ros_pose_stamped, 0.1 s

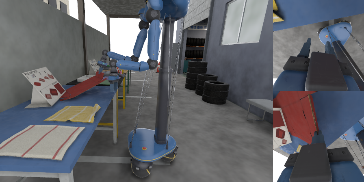R 547 -187 1001, 27 16 -95, -83 -46 -32, 2. L 384 199 912, 0 1 -100, -47 -88 0, 50. Base. Camera 332 1422 1232, -11 -96 -26, -99 11 3
right_pose: {position: {x: 0.5474, y: -0.1870, z: 1.0014}, orientation: {x: -0.852, y: 0.498, z: -0.079, w: 0.140}}
right_gripper: {position: 0.0019}
left_pose: {position: {x: 0.3837, y: 0.1988, z: 0.9118}, orientation: {x: -0.970, y: 0.243, z: 0.002, w: 0.003}}
left_gripper: {position: 0.0504}
base: {forward: 0.0000, left: 0.0000, turn_left: 0.000}

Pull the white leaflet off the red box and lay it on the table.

right_pose: {position: {x: 0.5360, y: -0.1940, z: 0.9718}, orientation: {x: -0.847, y: 0.493, z: -0.105, w: 0.170}}
right_gripper: {position: 0.0000}
left_pose: {position: {x: 0.3839, y: 0.1989, z: 0.9116}, orientation: {x: -0.970, y: 0.243, z: 0.002, w: 0.002}}
